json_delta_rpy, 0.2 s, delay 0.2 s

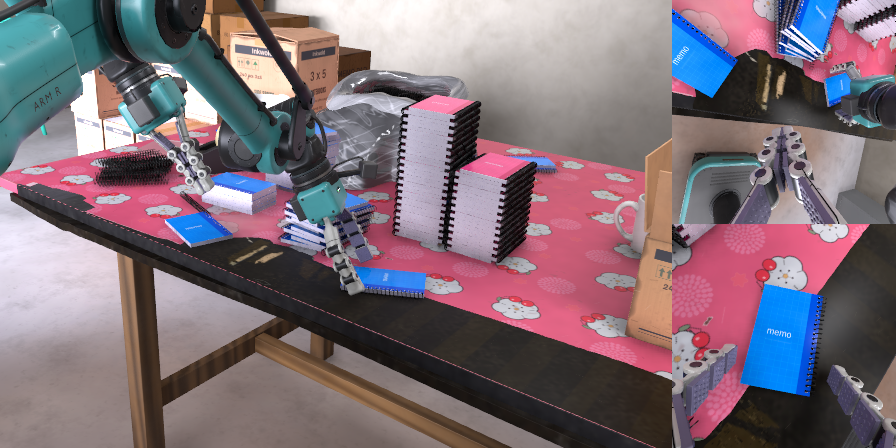R 760 -51 868, 22 -42 -88, -88 -48 0, 106. L 645 178 991, 25 -47 -84, 41 -74 54, 0. Camera -60 -615 1344, 74 56 -37, 61 -79 4

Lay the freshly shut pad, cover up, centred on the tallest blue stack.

{"right": {"grip": 0.68}}
